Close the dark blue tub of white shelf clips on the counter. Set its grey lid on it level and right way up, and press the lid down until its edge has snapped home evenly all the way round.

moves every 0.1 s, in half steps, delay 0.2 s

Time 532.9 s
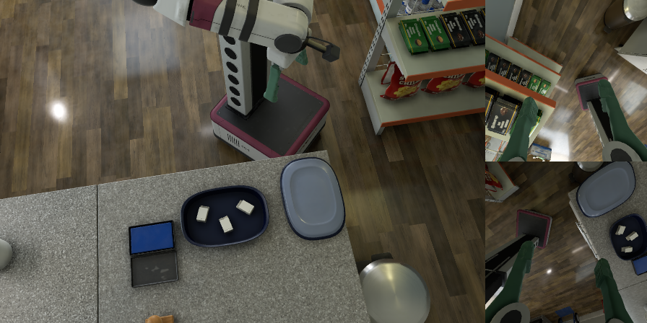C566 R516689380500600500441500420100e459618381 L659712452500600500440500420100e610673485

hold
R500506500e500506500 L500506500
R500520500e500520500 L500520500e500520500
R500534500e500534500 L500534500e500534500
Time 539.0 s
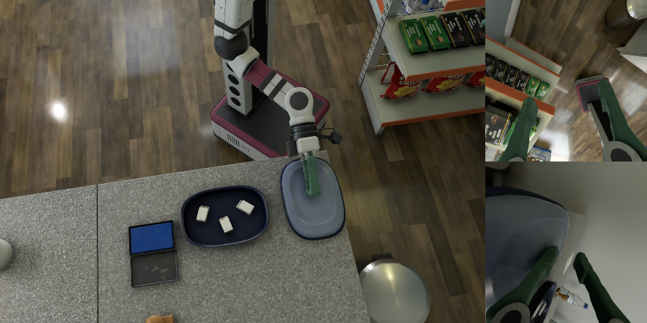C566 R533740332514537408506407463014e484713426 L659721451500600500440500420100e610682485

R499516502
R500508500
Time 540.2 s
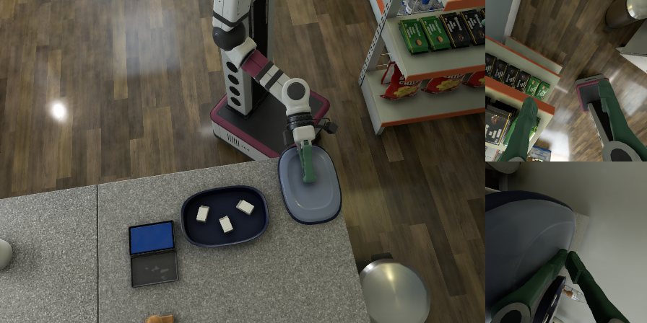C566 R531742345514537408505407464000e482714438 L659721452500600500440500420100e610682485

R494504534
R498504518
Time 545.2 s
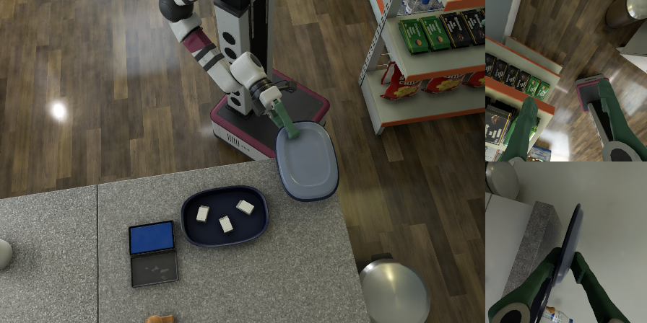C566 R523731367550520416510402483015e452701449 L658721452500600500440500420100e610682485

R486496467500538500500
R484500469500538500500
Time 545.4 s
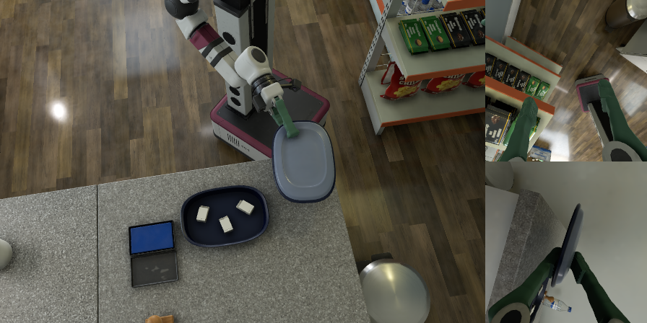C566 R521729364538519410507402482015e459705452 L658721452500600500440500420100e610682485

R484502469500540500500
R483502471500540500500
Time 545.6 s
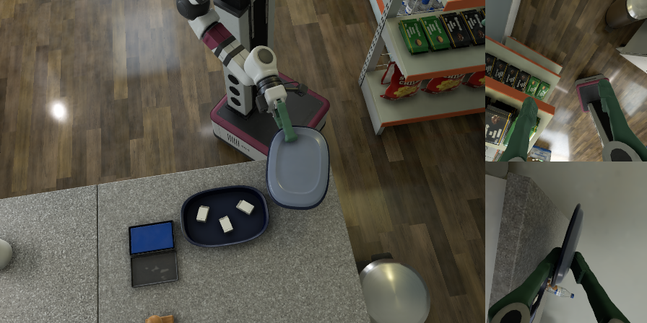C566 R520729360525519405505402481015e465708453 L659721452500600500440500420100e610682485

R483502471500538500500
R485500471500538500500
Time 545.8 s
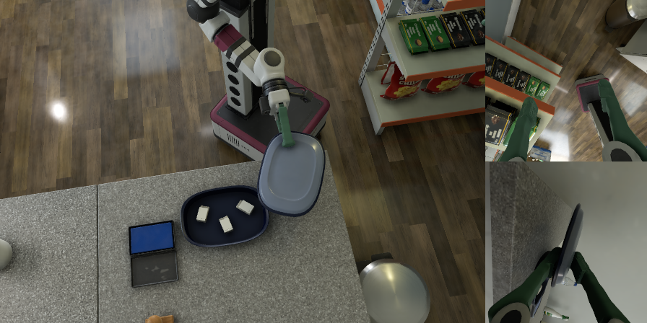C566 R518729357511519403502402481015e471711451 L658721452500600500440500420100e610682485

R485500471500538500500
R485500471499538502500
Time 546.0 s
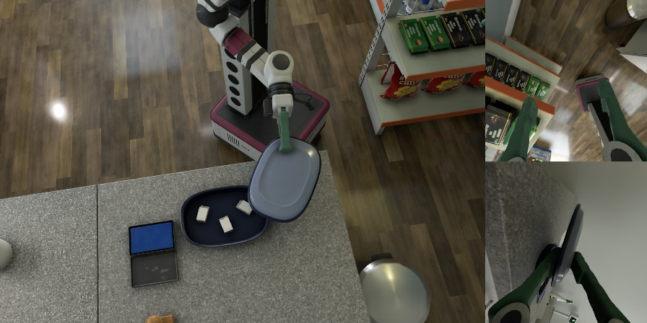C566 R516729353494519402498402481015e476713448 L659721452500600500440500420100e610682485

R485498471499538502500
R484498473500536500500
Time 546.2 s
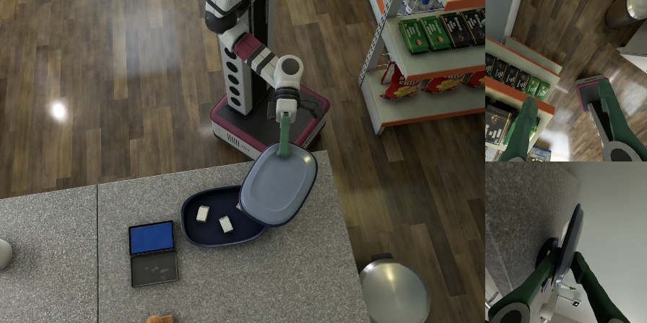C566 R514729350484519403497402481015e482714443 L659721452500600500440500420100e610682485

R484500473500536500500
R484500473500538500500
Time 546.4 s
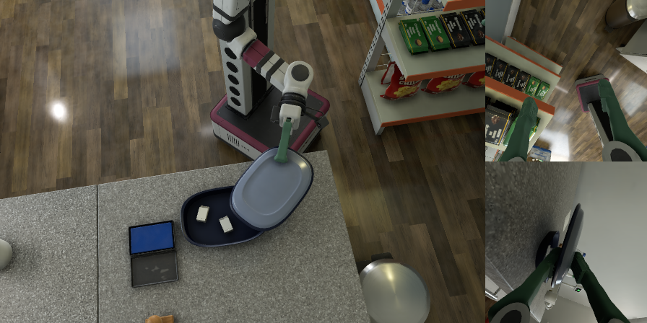C566 R512729347467519407494402482015e486715438 L659721452500600500440500420100e610682485

R486498474500538500500
R486498474500536500500
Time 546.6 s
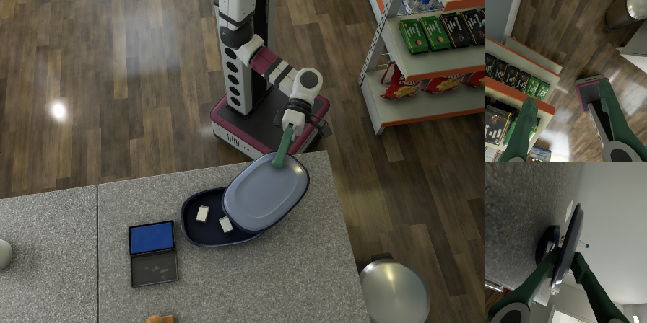C566 R511729344458519411492402483015e491715431 L659721452500600500440500420100e610682485

R486500474500536500500
R486500474501536498500
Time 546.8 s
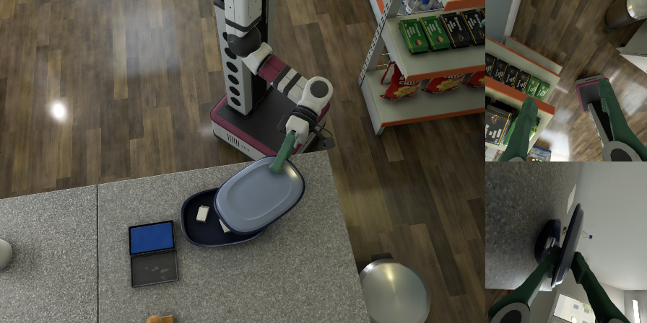C566 R509729341446519418490402484015e496714424 L659721452500600500440500420100e610682485

R485500476501536498500
R485498476500536500500
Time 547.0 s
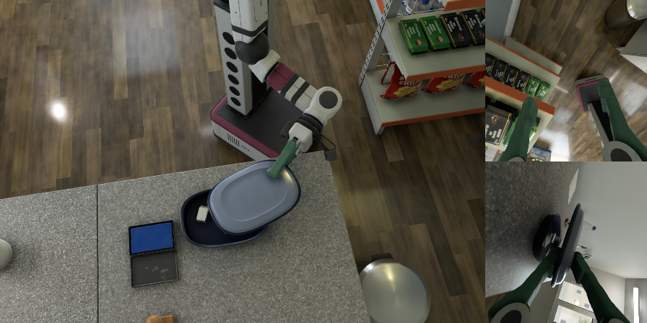C566 R507729338432519429487402486015e502712417 L659721452500600500440500420100e610682485

R487498476500532500500
R492498487501520498500
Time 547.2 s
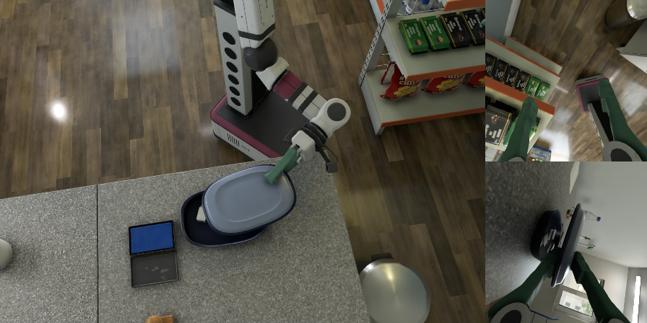C566 R506729336425519436486402488015e507709410 L659721452500600500440500420100e610682485

hold
R499500502500500500500
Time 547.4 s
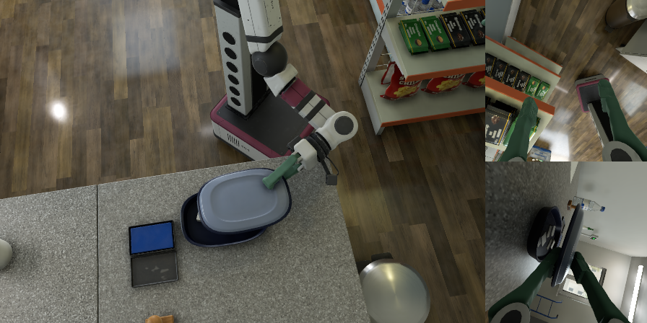C566 R505729333418519445485402490015e511706406 L659721451500600500440500420100e610682485

hold
hold
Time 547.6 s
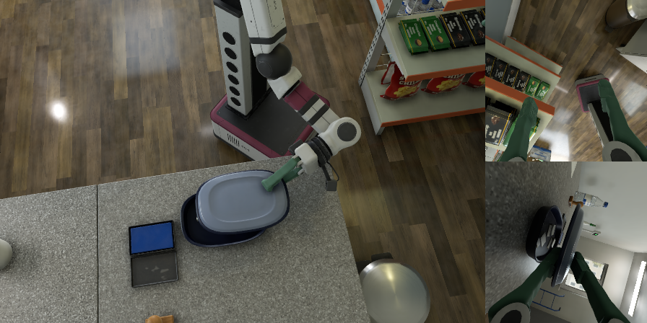C566 R505729333418519446484402489015e511706406 L659721451500600500440500420100e610682485

R502514501
R504530501
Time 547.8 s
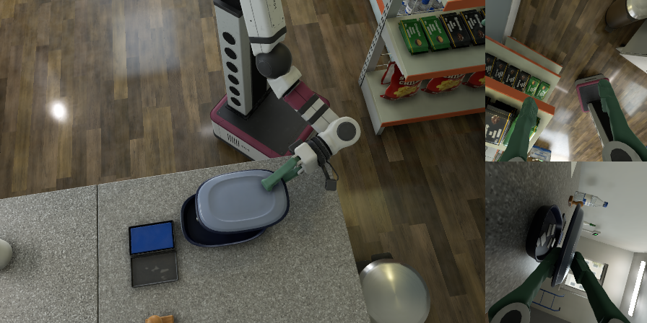C566 R504729333418519446484402490015e511706406 L658721452500600500440500420100e610682485

R503534503
R502534505
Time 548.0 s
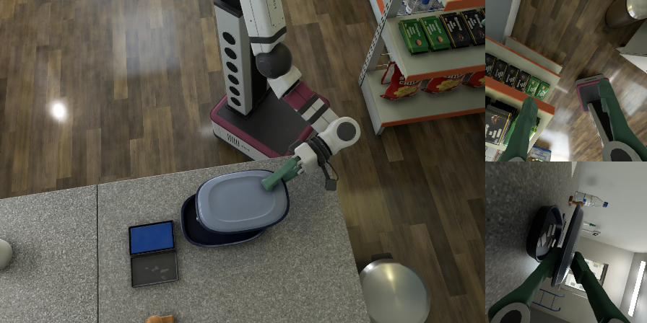C566 R505731333418519446484402490015e512706406 L659721451500600500440500420100e610682485

R501530503
R500526500
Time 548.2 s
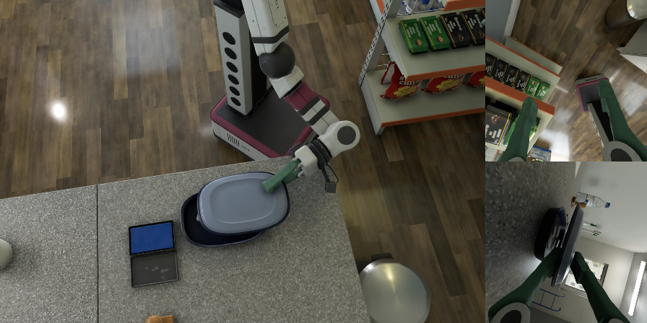C566 R505735334418519446484402490015e514706406 L659721451500600500440500420100e610682485

R500520500
R500512500500500500513
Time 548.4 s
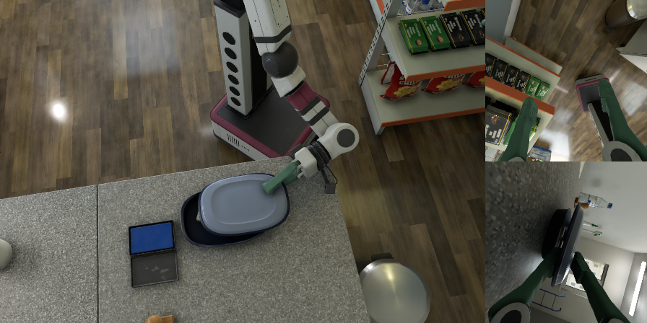C566 R505739334418519446484402490015e516705406 L659721452500600500440500420100e610682485

hold
hold
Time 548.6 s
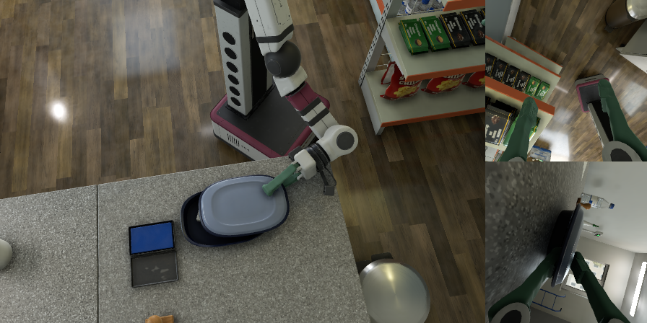C566 R505740334418519446484402490015e517705406 L659721451500600500440500420100e610682485

R499500502
hold
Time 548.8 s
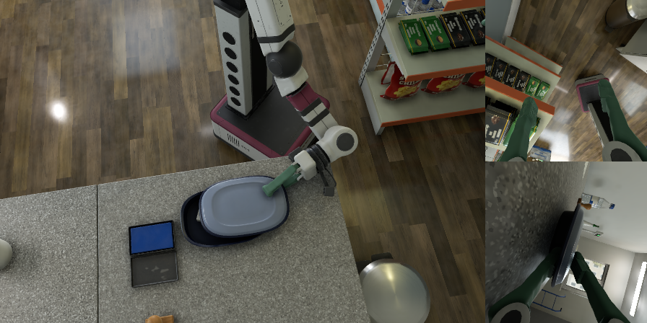C566 R505740334418519446484402490015e517705406 L659721451500600500440500420100e610682485

hold
hold
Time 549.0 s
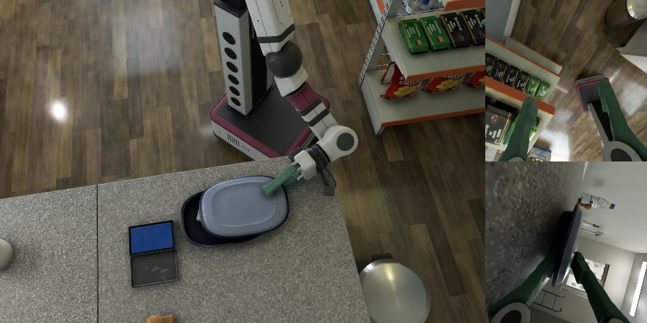C566 R505740334418519446484402490022e517705406 L659721452500600500440500420100e610682485

hold
hold
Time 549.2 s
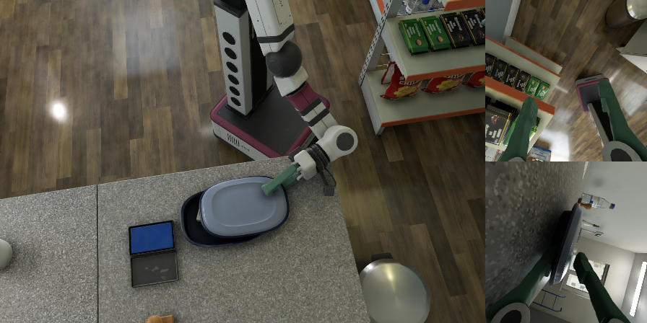C566 R505740334418519446484402490028e517705406 L659721452500600500440500420100e610682485

hold
R524500511501502496500
R548500521504506495500
R556500527504506495500
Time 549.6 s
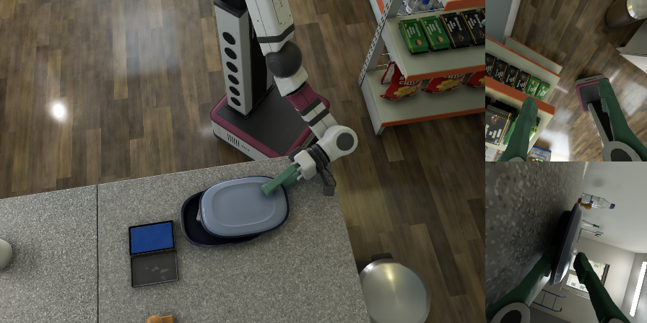C566 R505740334418519446484402490028e518704406 L658721451500600500440500420100e610682485

R553498525502506494500
R531488515502506494500
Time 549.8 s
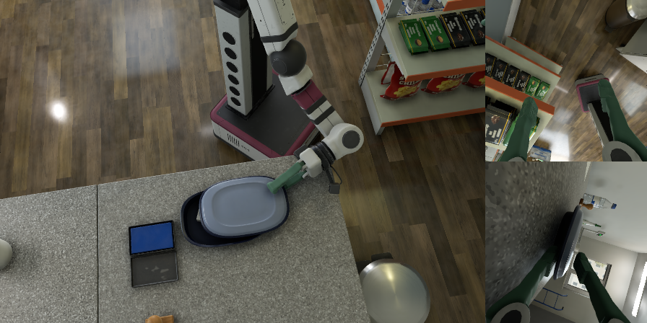C566 R512740337417522449482402488028e524703406 L658721451500600500440500420100e610682485

R506478502504504495500
R483482494
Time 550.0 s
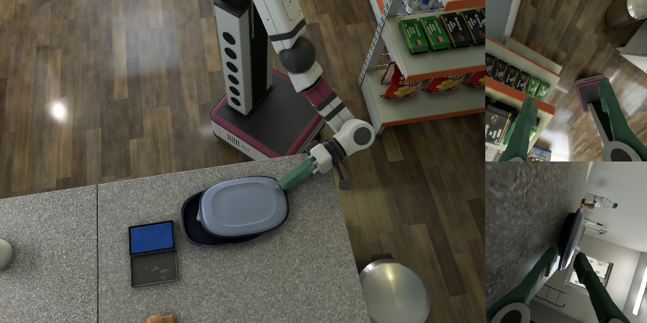C566 R517740339416524450479403488028e526701407 L659721452500600500440500420100e610682485

R470494489500502500500
R461500484
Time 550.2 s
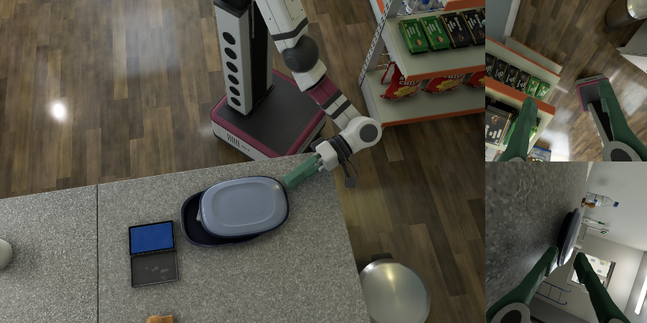C566 R517737339416526452478403487028e524703407 L659721452500600500440500420100e610682485

R456500480
R454500481
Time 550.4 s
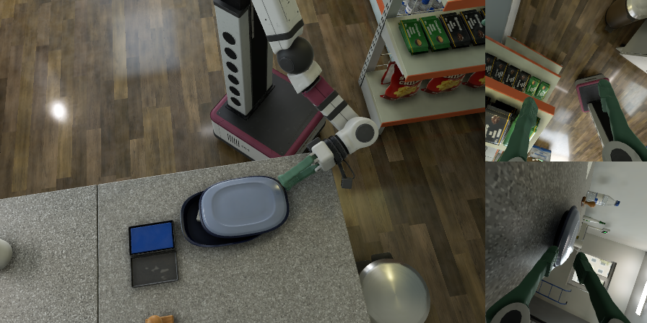C566 R513737338416526452477403487028e521703406 L658721452500600500440500420100e610682485

R455500482
R472500488
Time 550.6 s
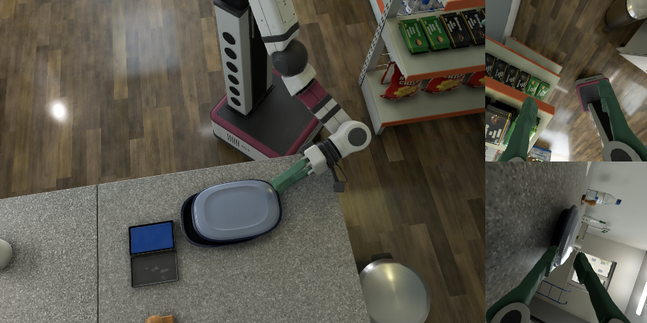C566 R508737335416526452478403487028e517704405 L659721451500600500440500420100e610682485

hold
R502498501
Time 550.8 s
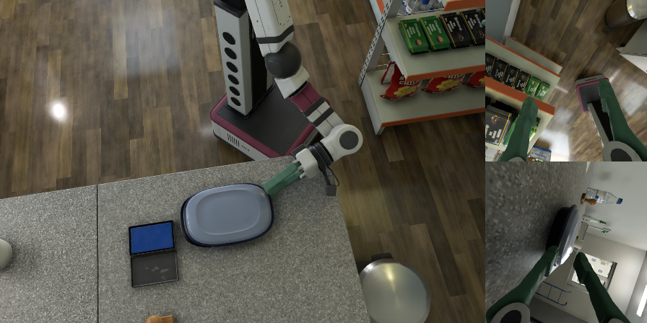C566 R503737334416526452478403487028e514704404 L659721451500600500440500420100e610682485

hold
hold
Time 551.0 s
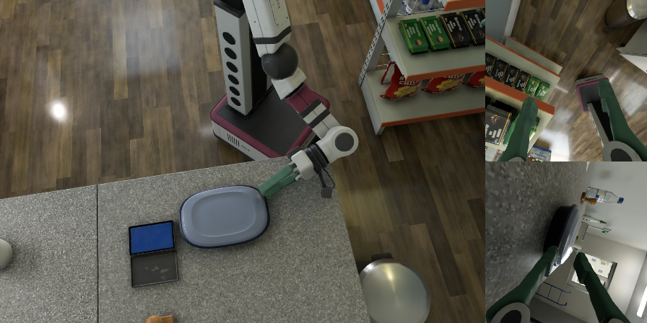C566 R503737333416526452478403487028e514704404 L658721451500600500440500420100e610682485

R508494503500486500500
R514484503501472498500
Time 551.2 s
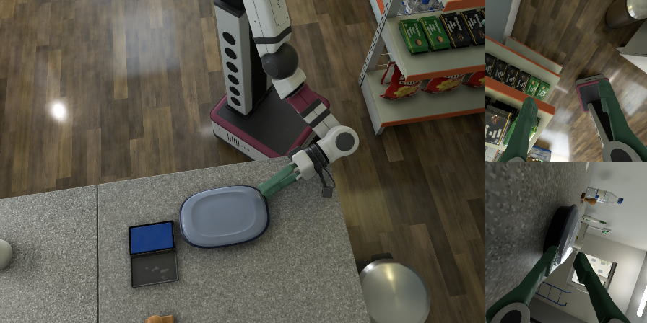C566 R503737333416526452478403487028e514705404 L659721452500600500440500420100e610682485

R509468503500466500500
R502454501500466500491
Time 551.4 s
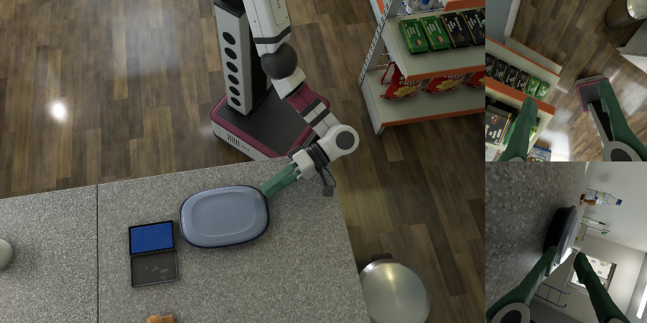C566 R505736334420526446478403485028e510708408 L659721451500600500440500420100e610682485

R492446499508472496500
R478446496515478493482
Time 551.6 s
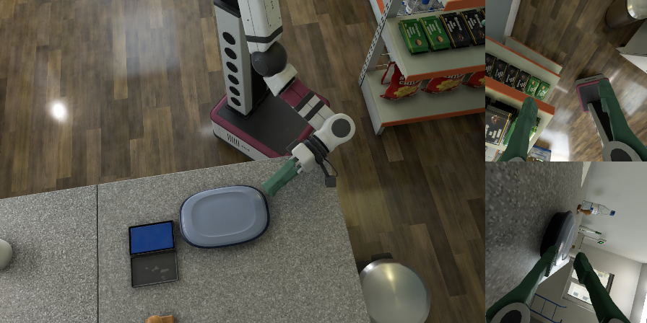C566 R506732334427527436480404482028e503710412 L659721452500600500440500420100e610682485

R459456483519480488500
R445470470520480486472
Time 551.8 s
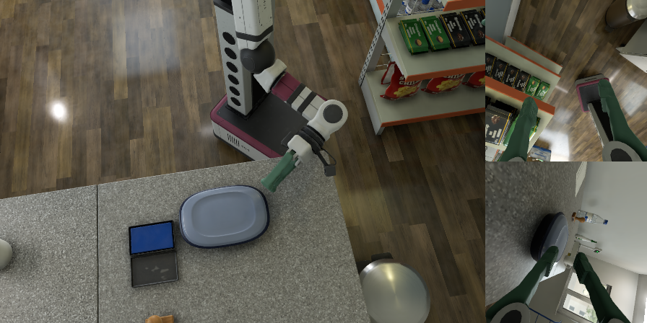C566 R504726334435531431480405476028e496711414 L659721452500600500440500420100e610682485

R438486459521480484500
R435500456523482483500
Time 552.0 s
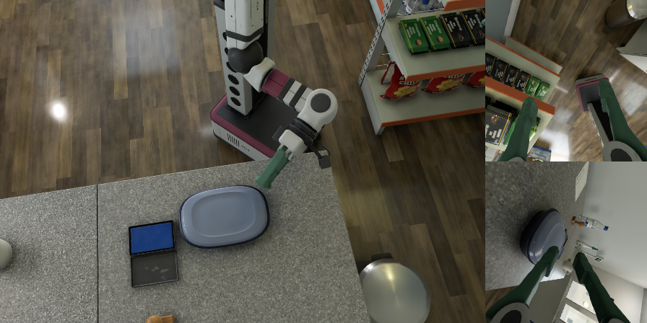C566 R499722331442540429477408467020e486709411 L659721452500600500440500420100e610682485

R438514459525486483500
R444526465525486483500
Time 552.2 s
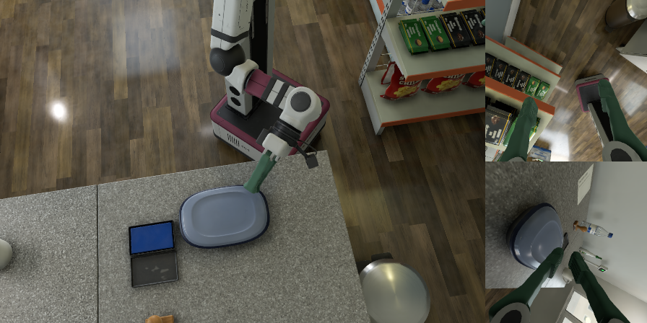C566 R492721326451549428475413458003e474703406 L659721452500600500440500420100e610682485

R454540475525484483500
R462550487521486482500
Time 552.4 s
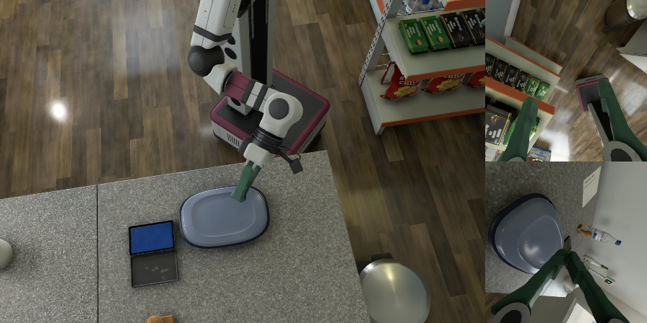C566 R485723322457558431472419448000e464695402 L658721451500600500440500420100e610682485

R479550494513492488500
R492544499 L500500500
